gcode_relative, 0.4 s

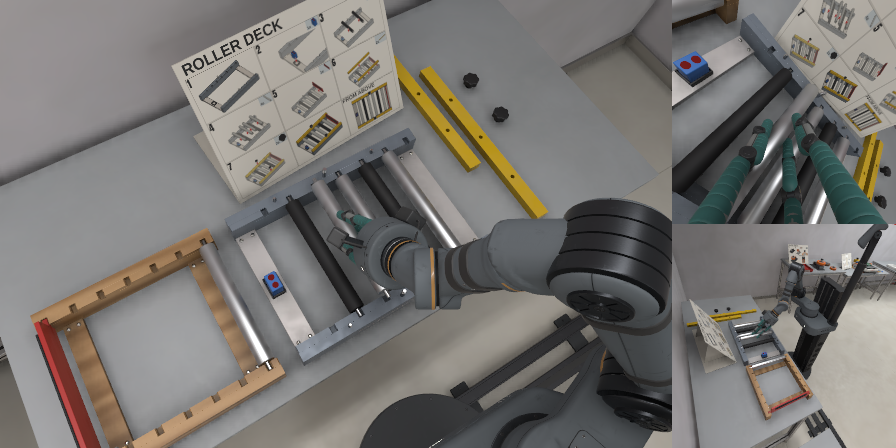R 528 27 938, 64 1 -77, 77 2 64, 36. Base. Camera 252 252 1783, 32 -23 -92, -49 -87 5

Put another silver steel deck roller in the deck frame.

G91 G1 X1.0 Y0.1 Z-22.8 A0.0 B0.0 C0.0 S32.4
